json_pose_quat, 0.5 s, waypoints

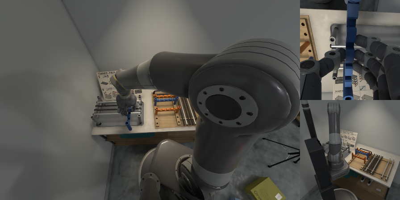R 236 444 310, -2 6 -100, -44 89 7, 11, tips 0 -18 175, 30 16 178, 0 16 178, -30 16 178. Base. Head 24 57. Camera 4 186 911, 50 22 -83, 41 -91 0
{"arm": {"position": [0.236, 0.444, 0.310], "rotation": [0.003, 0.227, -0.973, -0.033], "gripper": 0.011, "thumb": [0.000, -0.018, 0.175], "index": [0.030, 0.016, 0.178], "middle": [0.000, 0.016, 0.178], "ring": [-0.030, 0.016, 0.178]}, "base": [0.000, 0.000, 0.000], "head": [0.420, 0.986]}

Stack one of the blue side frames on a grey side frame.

{"arm": {"position": [0.330, 0.449, 0.303], "rotation": [0.005, 0.226, -0.973, -0.035], "gripper": 0.000, "thumb": [0.000, -0.005, 0.170], "index": [0.030, 0.010, 0.175], "middle": [0.000, 0.008, 0.175], "ring": [-0.030, 0.008, 0.175]}}
